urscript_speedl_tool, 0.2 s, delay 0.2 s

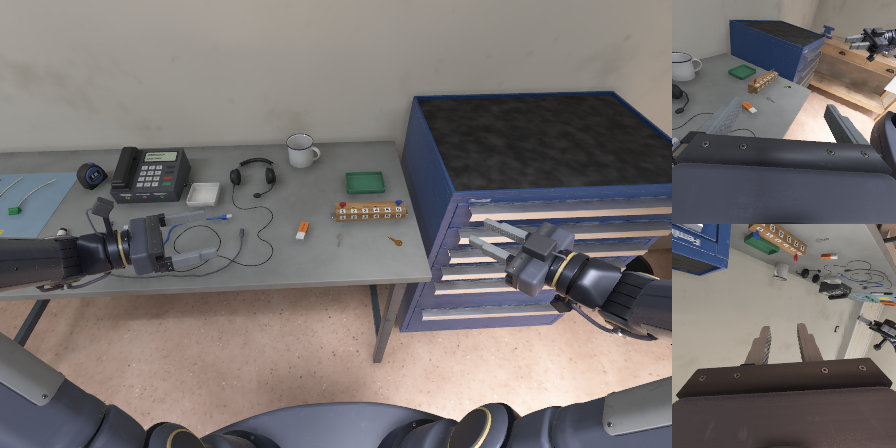R 266 455 365, -60 26 75, -70 28 -66, 34. L -256 490 394, 88 20 42, 45 -14 -88, 110. Camera 709, 0 76 65, 100 0 0

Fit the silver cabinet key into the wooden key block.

speedl(in_tool([-0.014, 0.019, 0.163, -0.54, 0.07, -0.43]), a=5) # right
rq_move(176) # right
speedl(in_tool([0.000, 0.000, 0.000, 0.00, 0.00, 0.00]), a=5) # left
rq_move(0) # left
